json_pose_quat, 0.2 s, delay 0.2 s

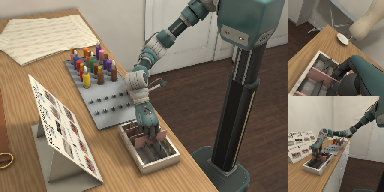R 568 34 87, 2 6 -100, 30 95 7, 0, tips 15 39 124, 23 52 126, 6 54 125, -10 43 56, -22 42 51. Base. Camera 1141 661 913, -52 -61 -60, -77 64 2
{"arm": {"position": [0.568, 0.034, 0.087], "rotation": [0.004, 0.153, 0.988, 0.033], "gripper": 0.000, "thumb": [0.015, 0.039, 0.124], "index": [0.023, 0.052, 0.126], "middle": [0.006, 0.054, 0.125], "ring": [-0.010, 0.043, 0.056], "little": [-0.022, 0.042, 0.051]}, "base": [0.000, 0.000, 0.000]}

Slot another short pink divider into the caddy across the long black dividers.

{"arm": {"position": [0.569, 0.031, 0.085], "rotation": [-0.005, 0.172, 0.985, 0.033], "thumb": [0.016, 0.048, 0.122], "index": [0.023, 0.047, 0.124], "middle": [0.006, 0.050, 0.123]}}
